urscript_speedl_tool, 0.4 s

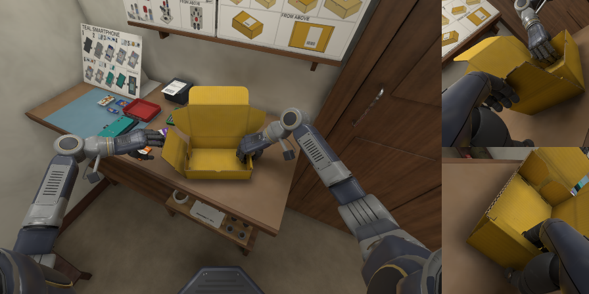R 108 568 406, 0 100 7, -100 0 0, 6, tips 15 38 124, 22 59 124, 4 59 125, -13 59 121, -27 60 109. L -222 506 398, 48 82 31, -79 56 -24, 56, tips 15 -12 124, 21 -82 126, 4 -82 125, -12 -83 121, -28 -85 109. Base. Head 0 50. Camera 586, 0 77 64, 100 0 0

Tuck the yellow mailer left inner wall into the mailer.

speedl(in_tool([0.000, 0.000, 0.000, 0.00, 0.00, 0.00]), a=5) # right
rq_move(255) # right
set_thumb([0.000, 0.000, 0.000]) # right
set_index([0.000, 0.000, 0.000]) # right
set_middle([0.000, 0.000, 0.000]) # right
set_ring([0.000, 0.000, 0.000]) # right
set_little([0.000, 0.000, 0.000]) # right
speedl(in_tool([0.052, -0.135, 0.064, 0.41, 0.01, 0.01]), a=5) # left
rq_move(107) # left
set_thumb([0.000, 0.000, 0.000]) # left
set_index([0.000, 0.000, 0.000]) # left
set_middle([0.000, 0.000, 0.000]) # left
set_ring([0.000, 0.000, 0.000]) # left
set_little([0.000, 0.000, 0.000]) # left
set_base([0.000, 0.000, 0.000])
set_head([0.00, 0.00])
